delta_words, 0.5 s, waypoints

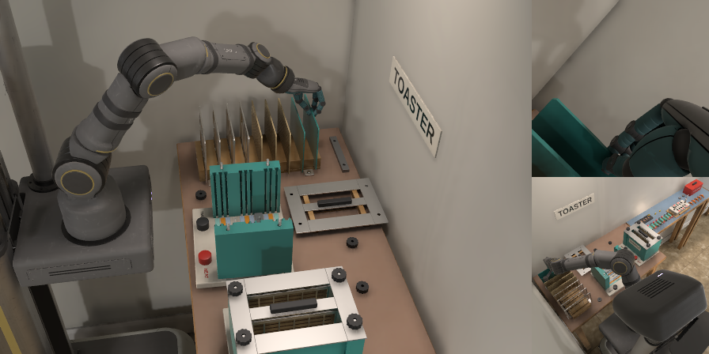R 113 871 1258, 20 98 4, 96 -21 16, 0, tips 13 36 104, 18 44 105, 3 45 105. Base. Camera 1009, 0 65 76, 100 0 0

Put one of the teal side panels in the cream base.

R left 6 up 101 near 18 tipaway 0t507541469i497469479m502485491 B500500500
